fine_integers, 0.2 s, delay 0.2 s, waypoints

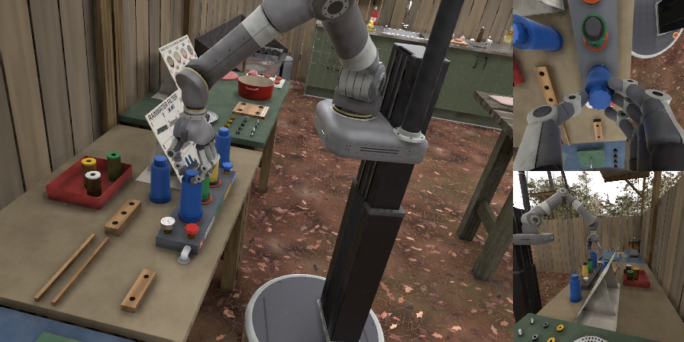R 543 134 208, 0 0 -100, -93 37 0, 40, tips 0 -30 176, 30 24 177, 0 33 179, -30 23 177. Base. Camera 476 1195 813, -10 -87 -48, -99 5 12
54286,13391,20756,17562,-25995,-14,3974,0,-2981,17557,3034,2441,17657,0,3322,17851,-3034,2346,17668,0,0,0

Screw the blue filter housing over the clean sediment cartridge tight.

54324,13549,20781,26713,-16505,-33,5796,0,-4144,17560,3034,3727,17758,0,3927,17850,-3034,3735,17768,-64,-1,-4
